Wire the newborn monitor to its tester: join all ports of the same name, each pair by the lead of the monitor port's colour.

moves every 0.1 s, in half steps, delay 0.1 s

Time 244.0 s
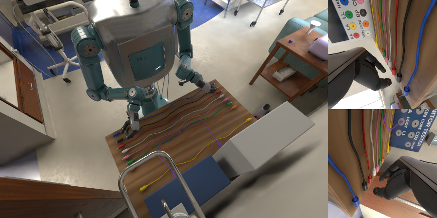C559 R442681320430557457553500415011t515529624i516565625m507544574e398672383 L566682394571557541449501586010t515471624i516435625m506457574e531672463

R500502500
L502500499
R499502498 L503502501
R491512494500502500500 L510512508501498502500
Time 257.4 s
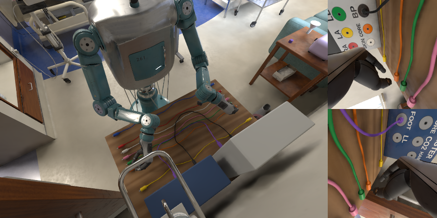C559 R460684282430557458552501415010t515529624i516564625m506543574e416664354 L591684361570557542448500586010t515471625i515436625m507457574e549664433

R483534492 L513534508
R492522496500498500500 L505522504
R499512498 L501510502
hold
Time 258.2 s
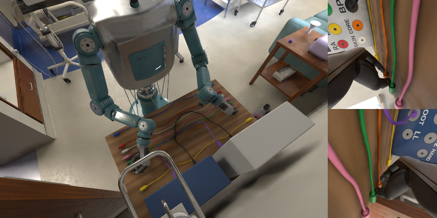C559 R456691280431557456553500415010t514529624i516564625m506543574e413665355 L593691363570558541449500586009t514470624i515436625m507457574e549665436

Rt503499500 L500502500
Rt502505500i500497500 Lt501496500i500505500
Ri500496500 Lt501495500
Rt501505500i500496500 Li501506500
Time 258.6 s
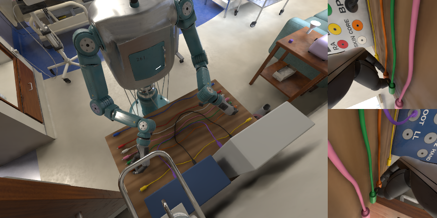C559 R456691280431558456553500415009t514530624i515564625m506543574e413665355 L593691363570558541449500586009t514470624i515436626m507457574e549665436

Rt501505500i501495500 Lt501496500i501506500
Rt501505500i501494500 Lt501497499i501506498
Rt501502499i501497499 Lt501490497i502512496m500500497
Rt501508497i501491497m500500499 Lt502486495i503515494
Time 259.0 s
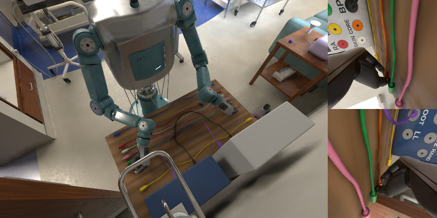C559 R456691280431557456553500415003t515535625i515562626m506543574e413665355 L593691363570558541449500586003t515467625i516440626m507457574e549665436

Rt502514494i503485494m500500497 Lt501490497i502509497m500500497
Rt502517494i503483494 Lt500493498i501507498m500500497
Ri503483494m500500497 Lt501491497i501509497m500500497
Rm500500497 Lt501489497i501511496m500500497
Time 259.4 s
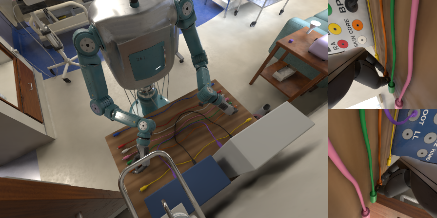C559 R456691280431557456553500415001t515536624i516560625m506544572e413665355 L594691363570558541449500586002t515466624i516441626m507457571e549665437

Rm500500497 Lt501493498i501507498m500500497
R501494502m500500497 L499492498500502500500m500500497
R502478503500496500500 L496474498500506500500m500500497
R505454504500490500500t501511497i502487496m500500497e485492489 L493450497500510500500m500500497
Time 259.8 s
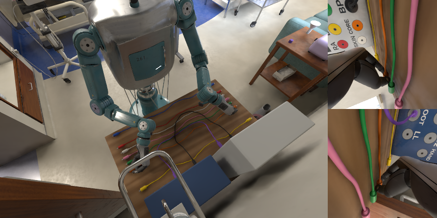C559 R456691280431557456553500415001t515536624i516560625m506544568e413665355 L593691363570558541450500586003t515466624i516441626m507457567e549665437

R508434509500484500500t501506498i501492497m500500497e479488483 L488428496500518500500
R513420513500478500500m500500497 L483414492500526500500e532484512
R517412515500470500500i501493498m500500497 L476406490502532499500t500493498m500499498
R520412515500466500500t501509498m500501498 L475410488502536499500t500492498i501509497
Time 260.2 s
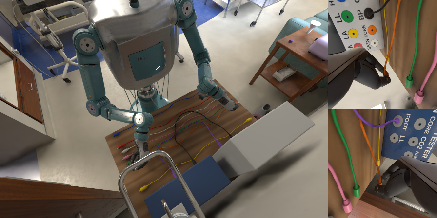C559 R458679282436558449563500422002t515535624i516560625m507544565e409663352 L591677362575558531461500592003t515466624i516441626m507456564e554663439

R522420514500466500500t501511497i501491497 L477422487500538500500t500493498i501508497
R523434513500466500500t501508498i501493498m500501499 L481436484500538500500t501491497i502510497
R527448511500466500500i501492498 L485450481500538500500i501508497
R529460507500464500500t500507498 L488460479500538500500t500493498i501506498
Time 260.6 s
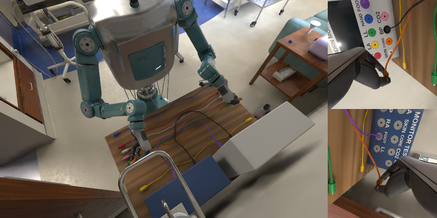C559 R464662284451558434580500440002t515535624i515560625m507545563e404660348 L586660358581558510488500599003t515466624i516441625m507455563e560659441

R532470505500464500500 L491470477500538500500i501507498
R534478503500466500500 L495478475500538500500
R534484501500466500500 L496486473500538500500
R533488499500464500500 L498490472500538500500
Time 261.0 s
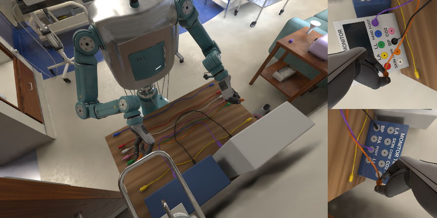C559 R471655285470557424593500463003t515535624i515561626m507545563e401657344 L584653352581557487516499599003t515466624i516441626m507455563e567654444

R535492498500464500500 L501494473500538500500
R537496497500464500500 L501496473500538500500i501508497
R538500496500464500500 L502500472498540501500t501491497i502510497
R538504496502464499500 L501506470500540500500t500493498i501508498
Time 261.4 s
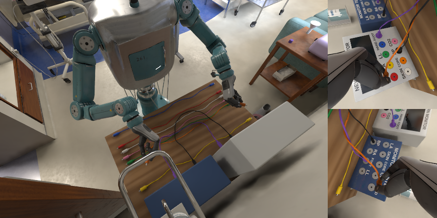C559 R479653285490557419599500488003t515535624i515561626m507545563e397653341 L583652346574557465543499590003t515466624i516441625m507455563e573649448

R538504496502466499500i501491497 L502510472500538500500t500491497i501509497
R537506494500464500500t501509497i502489496 L504516471500538500500t501493498i501508497
R537508494500464500500t501507498i501492497 L504526471501540502500t501491498i502509497
R539510493500464500500t501509497i501491497 L506542469501538502500t501489496i502511496
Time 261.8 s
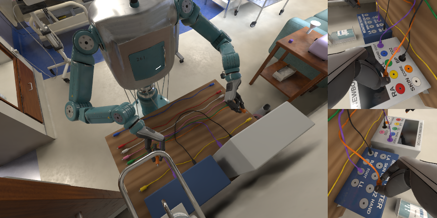C559 R489654284511557419599500514003t515535624i516560625m507545563e395648337 L583654338562557446566499575003t515466624i516441625m507455563e578642450

R538512491500464500500i501493498 L508568473500534500500t501487496i502512496
R534518489500466500500t501509498 L509586477500526500500t501491497i501508497m500499500
R528528488502470499500t501510497i501490497 L508586483498518501500t500494498i500507498
R523534484502476499500t501507498i501492498 L505578487500510500500
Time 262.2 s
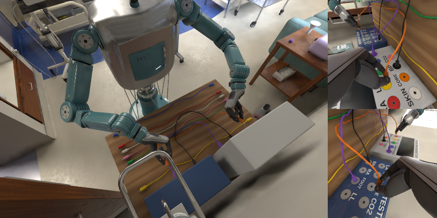C559 R497657282532557424592501539003t515535624i516560625m507545563e396642332 L585667332547558433582499557003t515466624i516441625m507455563e580639448

R518536480500484500500 L507564488500506500500i501507498
R514532481500490500500 L507546485500504500500
R509522482 L508528487
R507510485500498500500 L507514488500502500500
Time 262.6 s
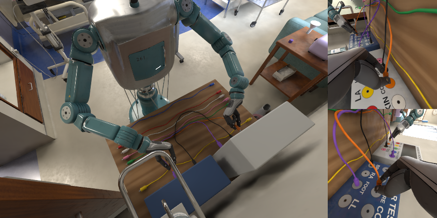C559 R502664278541558429586500551003t515535624i515560626m507545563e399641330 L586681329543557430585500552004t515466624i516441625m507455563e577643443

R505502494 L503506493
hold
hold
R502500496 L503498498
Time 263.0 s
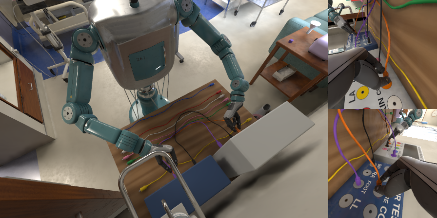C559 R503665276542557430586500551003t515535624i515560626m507545563e400641329 L587683327542557430586500552004t515466624i516441625m507455563e576644441

R506500491499498498500 L505496494
R508500490 L506496491
R504500492500500500500 L504500492
R504500492 L505500494
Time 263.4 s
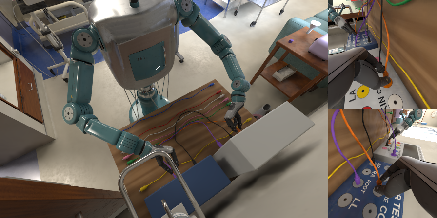C559 R504665275543557430585500552003t515535624i515560626m507545563e402640329 L588682327542557430586500552004t515466624i516441625m507455563e576643440

R504498492 L505498494
R504498492 L507498493
R502498492t501508497 L507498493
Rt501510497i502490497 Lt501492498i501508497
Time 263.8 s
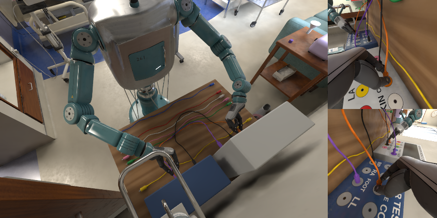C559 R504665274543557430585500552003t515535624i516560626m507545563e403640328 L589682325542558430586500551004t515466624i516441625m507455563e576643439

R503500493t500511497i502488496 Lt500490497i501510497
Rt500513496i502486495 Lt500488496i501512496
Rt500515495i502485494 Lt500486496i502513496
R501500494t501520492i503480492 Lt501481494i503519493
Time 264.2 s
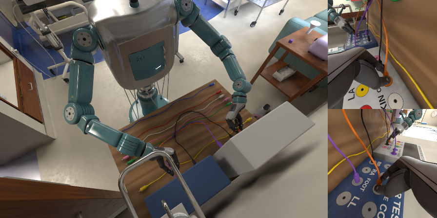C559 R505665273543557430585500552002t516535624i516560625m507545563e403640328 L589682325542558430586500551003t516466624i516441625m507455563e576643438

R500500493t503533484i506469484m500500501 L505500494t503469486i506530484m500501501
R500500490t505539478i508463478 L510500493t504462479i508538477
R501500487i508462477 L510498490
R503500486 L510498490t504462479i508538477
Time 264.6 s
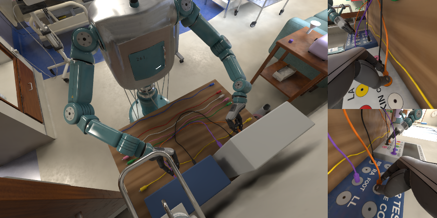C559 R505664273543557430585500552001t516537624i516559625m507545563e403640328 L589682325542558430586500551001t516464624i516441625m507455563e576643438

R503500486t504538479m500500499 L510500490i508539476m500499499
R503500486 L512500492
L512498492
hold
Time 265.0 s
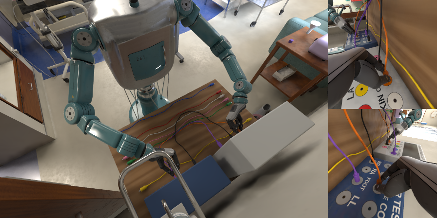C559 R505664273543557430585500552000t516537624i516559625m507545563e404639328 L589682325542558430586500551001t516464623i516441625m507455563e575643437

hold
R501500484 L512498489
R504500481 L514498488
R505498479 L517498486
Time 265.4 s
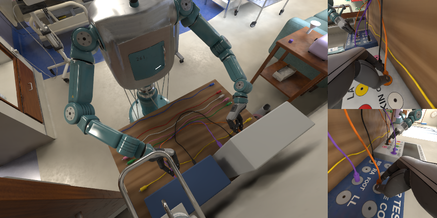C559 R505664273543558430585500553000t516537624i516559625m507545562e404639328 L589682324541558430586500551001t516464623i516441625m507455562e575643437

R506498477 L519498485
R506500474 L521498481
R507500471 L521498481
hold
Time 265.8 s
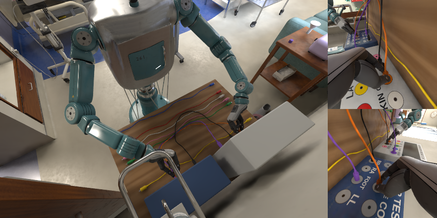C559 R505664271543558431585500553000t516537624i517560625m507545562e405639328 L590682323541558430586500551001t517464623i516441625m507455562e575643435

hold
R501498484t503530485i505469484 L513498491t503471486i506531484
R500500493t501511496i501489496 L507498495t501489496i502511496
R499500496t500499500i500501500 L503498498t500501500i500499500
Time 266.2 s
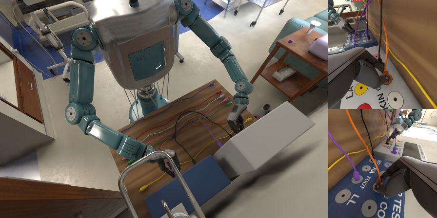C559 R505664271543558431585500553000t516537624i517560625m507545562e406639327 L590682323541558430586500551001t517464623i516441625m507455562e575643435

R499500498t500499500i500501500 L500498500t500501500i500499500
R500500500t500498500i500501500 L500500500t499502500i499499500
R499498503t500498500i500501500 L499498503t500502500i500499500
R494482509t500496500i500503500 L496482508t500503500i500497500
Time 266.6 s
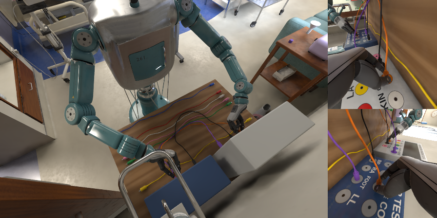C559 R505664271543557430585500552004t516535624i516563626m507545562e405639328 L590682323542557430586500551005t517466624i516438626m507455562e575643436

R489464515 L492464513t500503500i500497500
R481450522502504499500t500496500m500499502 L488440518t500503500m500501502
R475446524506510498500i499500500m500499507 L489424520t499502501i499500500m500502507
R469460511511520498500t499498501m500498507 L492412520501494502500i499500500
